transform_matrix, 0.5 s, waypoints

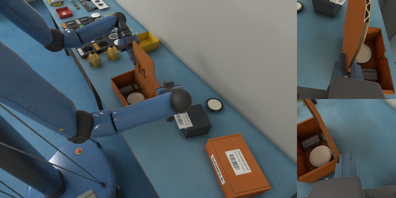R 554 -166 965, 25 75 -61, 95 -32 0, 0. L 539 62 961, -3 -83 -56, -100 6 -4, 8. Base. Camera 218 -615 1578, 32 55 -77, 87 -50 0
right matrix: 0.196 0.947 0.255 0.554 0.578 -0.321 0.750 -0.166 0.792 0.000 -0.610 0.965; gripper: 0.000
left matrix: -0.067 -0.997 -0.028 0.539 -0.560 0.061 -0.826 0.062 0.826 -0.040 -0.563 0.961; gripper: 0.008
base: 0.000 0.000 0.000

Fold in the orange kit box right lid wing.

right matrix: 0.276 0.862 0.424 0.494 0.474 -0.506 0.720 -0.134 0.836 0.002 -0.549 0.963
left matrix: -0.065 -0.997 -0.029 0.539 -0.560 0.061 -0.826 0.061 0.826 -0.037 -0.562 0.957; gripper: 0.000
base: 0.000 0.000 0.001
